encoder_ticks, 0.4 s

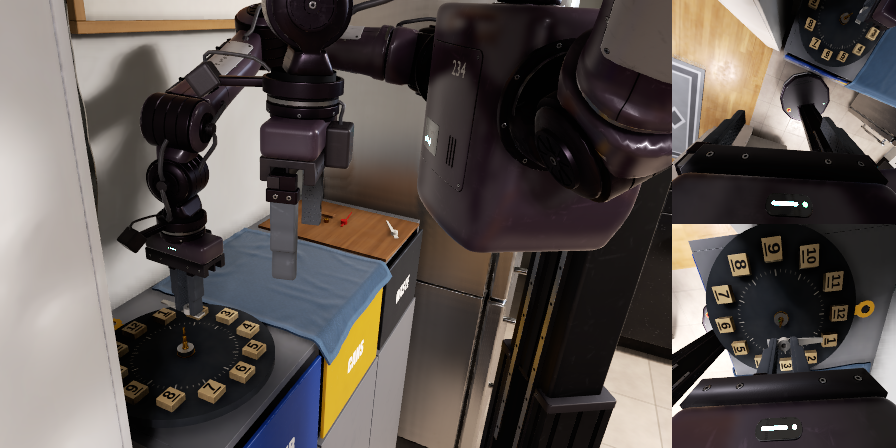R joints 96 23 -112 93 -70 4 105, 479 -82 113, 0 0 -100, 83 -56 0, 17. L joints 148 46 -116 136 -74 40 160, 329 161 342, 0 0 -100, -28 -96 0, 110. Torso joints 870. Base. Camera 365 605 553, -14 -90 -40, -99 14 5
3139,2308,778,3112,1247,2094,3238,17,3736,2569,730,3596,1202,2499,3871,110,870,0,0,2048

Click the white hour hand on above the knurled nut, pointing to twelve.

3118,2261,780,3059,1251,2093,3231,8,3735,2569,729,3597,1204,2497,3872,110,871,0,0,2048
